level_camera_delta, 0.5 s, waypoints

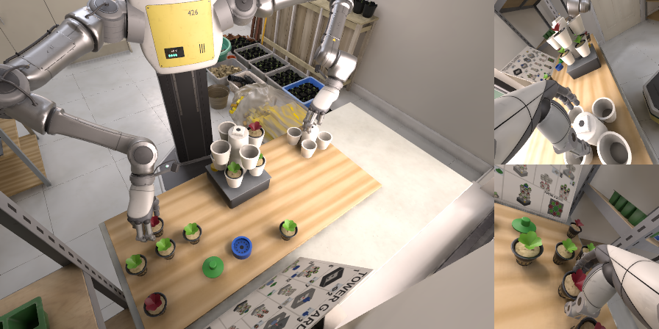R -262 732 374, 0 100 0, -9 0 -100, 62, tips 12 12 134, 26 91 136, 6 89 136, -11 43 71. L 278 668 789, 0 100 0, 58 0 82, 75, tips 11 -5 134, 26 -96 135, 7 -97 136, -11 -43 71. Camera 795, 2 76 65, 100 -3 0

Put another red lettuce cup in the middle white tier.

R500509500500500500484t502507500i500491500m500491499r500500499 L500500500500500500501t500500500i500500500m500500500r500500500
